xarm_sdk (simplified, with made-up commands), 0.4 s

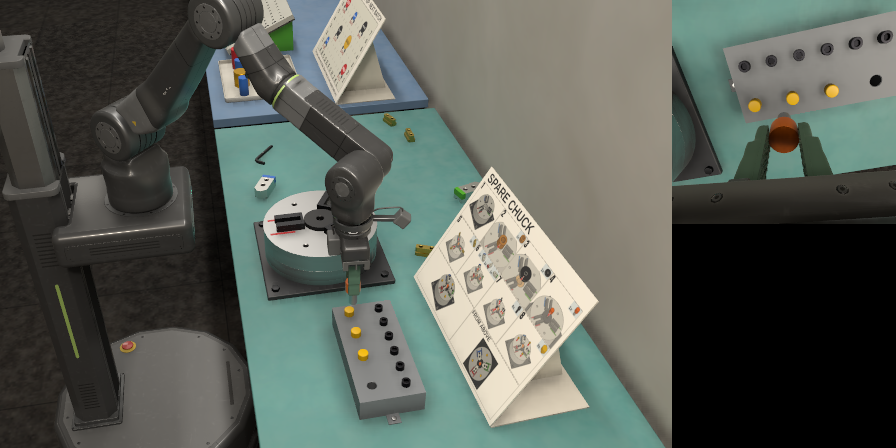R 459 -462 166, 1 0 -100, -10 -99 0, 27. Base. Camera 230 -1480 1051, 15 80 -59, 98 -19 0
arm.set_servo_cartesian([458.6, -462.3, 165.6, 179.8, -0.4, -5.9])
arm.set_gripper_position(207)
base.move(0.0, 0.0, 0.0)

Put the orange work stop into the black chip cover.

arm.set_servo_cartesian([455.6, -348.5, 173.5, 180.1, -0.3, -5.8])
arm.set_gripper_position(115)
base.move(0.1, -0.2, 0.0)
